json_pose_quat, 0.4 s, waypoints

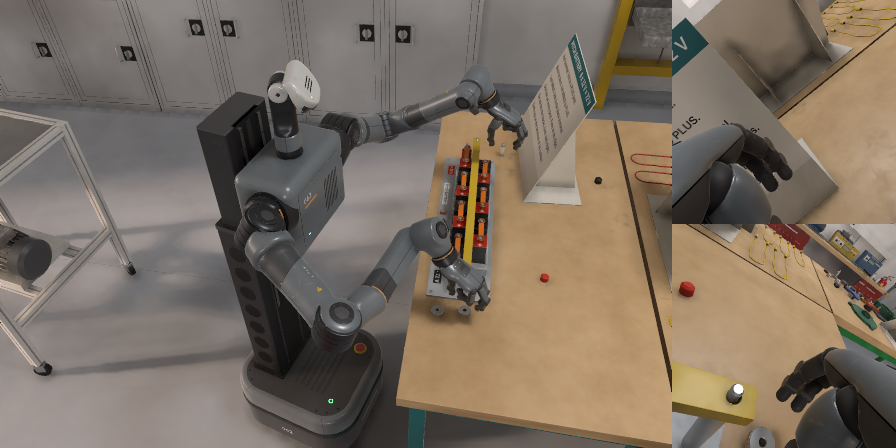R 531 5 65, 0 1 -100, 99 -14 0, 60, tips 17 8 124, 27 85 125, 6 85 125, -13 40 67. L 476 509 203, 0 0 -100, -97 -25 0, 52, tips 16 -12 124, 27 -81 124, 6 -81 125, -13 -40 66. Base. Camera 731 -947 1229, -37 63 -68, 89 45 -7
{"right": {"position": [0.531, 0.005, 0.065], "rotation": [0.005, -0.756, -0.655, -0.002], "gripper": 0.060, "thumb": [0.017, 0.008, 0.124], "index": [0.027, 0.085, 0.125], "middle": [0.006, 0.085, 0.125], "ring": [-0.013, 0.040, 0.067]}, "left": {"position": [0.476, 0.509, 0.203], "rotation": [0.001, 0.790, -0.613, -0.002], "gripper": 0.052, "thumb": [0.016, -0.012, 0.124], "index": [0.027, -0.081, 0.124], "middle": [0.006, -0.081, 0.125], "ring": [-0.013, -0.040, 0.066]}, "base": [0.000, 0.000, 0.000]}

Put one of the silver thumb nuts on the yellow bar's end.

{"right": {"position": [0.531, 0.004, 0.048], "rotation": [0.004, -0.756, -0.654, -0.003], "middle": [0.006, 0.086, 0.125], "ring": [-0.013, 0.040, 0.066]}, "left": {"position": [0.578, 0.401, 0.211], "rotation": [0.000, 0.790, -0.613, 0.002], "index": [0.026, -0.081, 0.124], "ring": [-0.013, -0.041, 0.066]}}
